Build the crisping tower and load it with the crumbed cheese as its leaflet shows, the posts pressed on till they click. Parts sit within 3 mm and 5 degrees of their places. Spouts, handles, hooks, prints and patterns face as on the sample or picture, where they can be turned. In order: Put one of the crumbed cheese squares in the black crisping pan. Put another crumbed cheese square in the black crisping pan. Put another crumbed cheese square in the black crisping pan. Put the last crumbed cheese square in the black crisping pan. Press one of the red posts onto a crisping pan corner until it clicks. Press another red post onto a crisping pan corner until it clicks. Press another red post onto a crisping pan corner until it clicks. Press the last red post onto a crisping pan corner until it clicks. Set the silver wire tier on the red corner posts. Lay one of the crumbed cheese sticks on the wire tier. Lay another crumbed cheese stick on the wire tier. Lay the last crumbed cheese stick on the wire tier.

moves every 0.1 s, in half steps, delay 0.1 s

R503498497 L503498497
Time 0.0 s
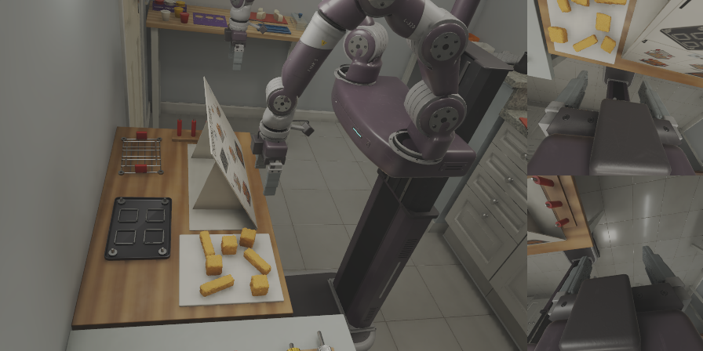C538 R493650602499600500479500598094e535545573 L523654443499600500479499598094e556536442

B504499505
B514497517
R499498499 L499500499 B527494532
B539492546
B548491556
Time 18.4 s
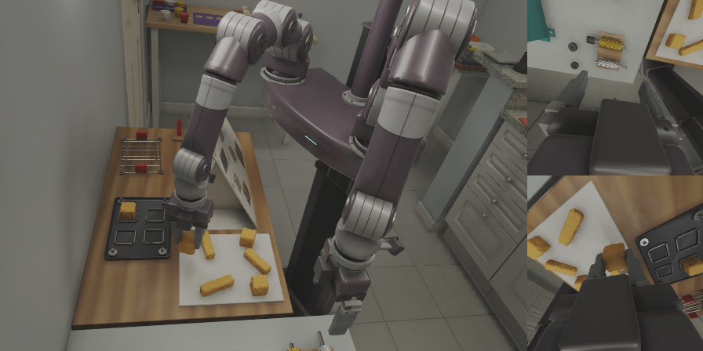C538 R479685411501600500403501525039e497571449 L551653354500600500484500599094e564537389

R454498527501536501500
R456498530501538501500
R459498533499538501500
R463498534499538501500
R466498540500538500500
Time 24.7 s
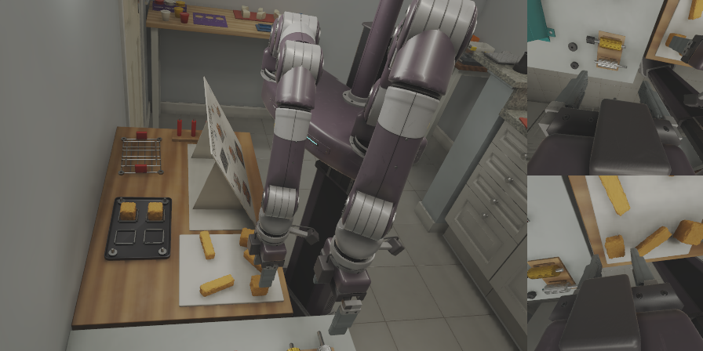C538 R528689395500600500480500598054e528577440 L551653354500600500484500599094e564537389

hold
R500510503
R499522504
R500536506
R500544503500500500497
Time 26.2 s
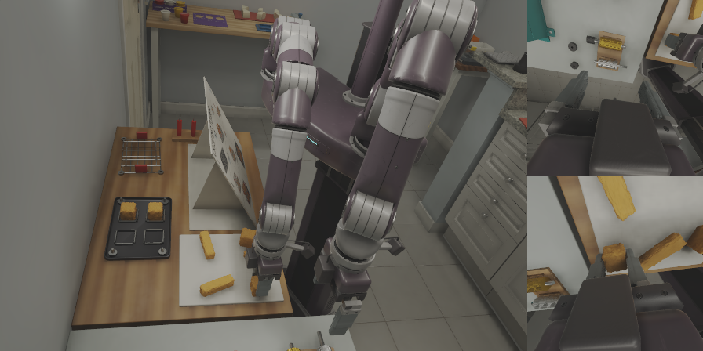C538 R528700395500600501480500598039e528588439 L551653354500600500484500599094e564537389

hold
hold
hold
R500482503
R496464504
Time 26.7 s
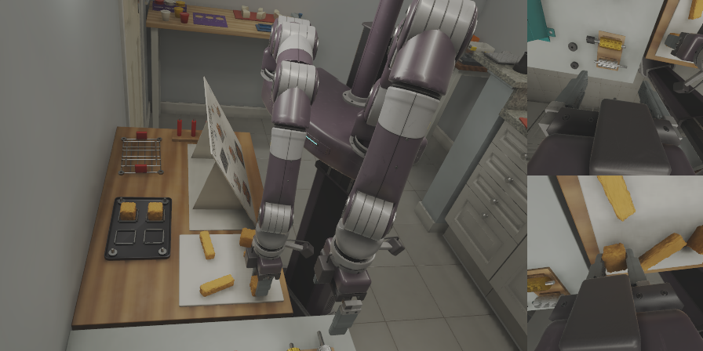C538 R528699395501600500480500598039e528586439 L551653354500600500484500599094e564537389

R479442510
R459430519
R437444527
R418466534501502501500
R410484537
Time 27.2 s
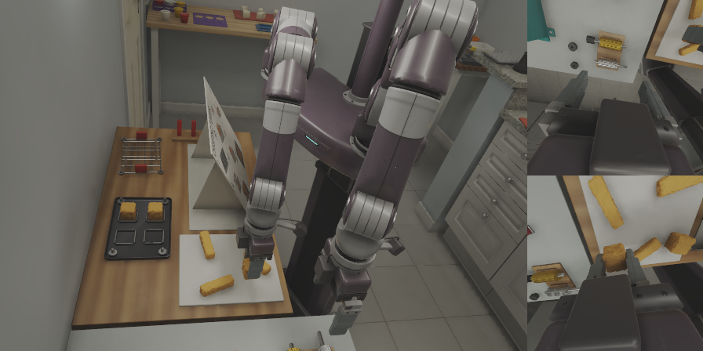C538 R517685399501600500480501598039e519572442 L551653354500600500484500599094e564537389

R405494539
R407498540500502500500
R408498539
R405498539
R405498539
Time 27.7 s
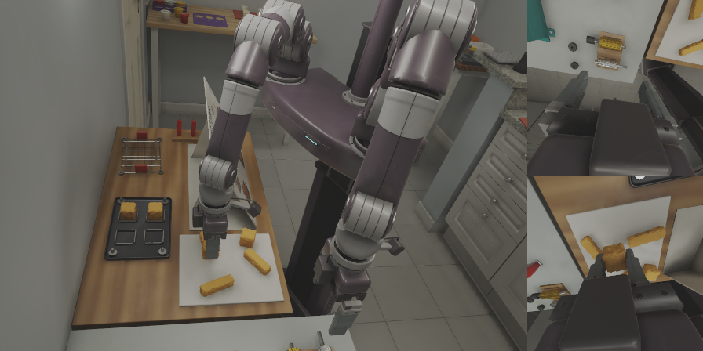C538 R491684408501600500481500598039e502570447 L551653354500600500484500599094e564537389

R405498539501502501500
R407498537
R407500540
R407500540499502501500
R407498537
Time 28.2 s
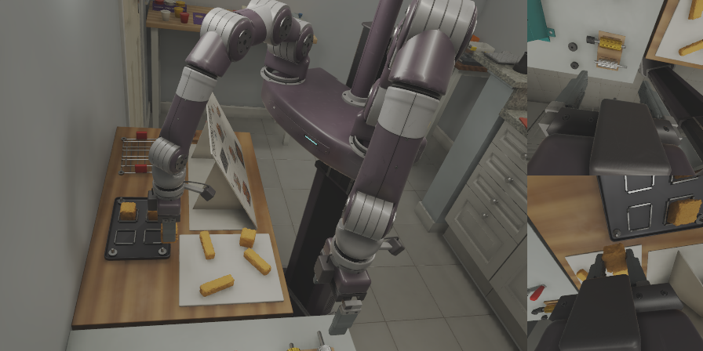C538 R464685418501600500482500598039e486573455 L551653354500600500484500599094e564537389

R410500537
R415502534
R425506530501502501500
R449512523
R473512513
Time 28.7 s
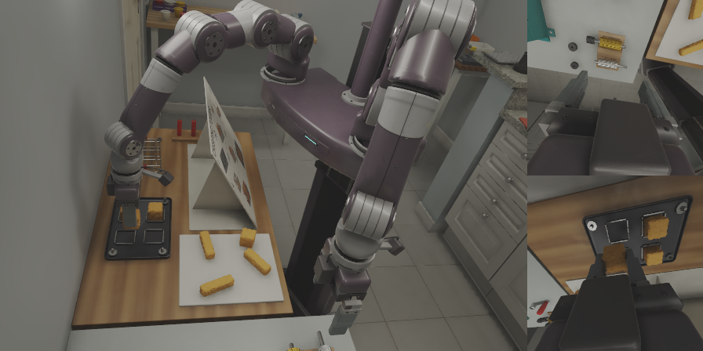C538 R441686426501600500484500599039e475581462 L551653354500600500484500599094e565537389

R490506507
R497500503
hold
R501498501
hold
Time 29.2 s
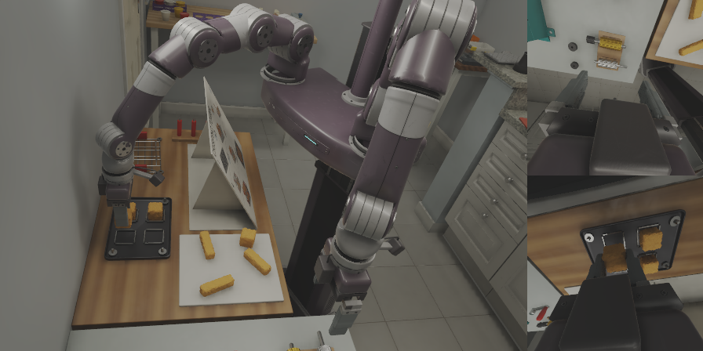C538 R439688427500600500484500599039e474582462 L551653354500600500484500599094e565537389

hold
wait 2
R503516503
R503534503
R501546501
R501548501
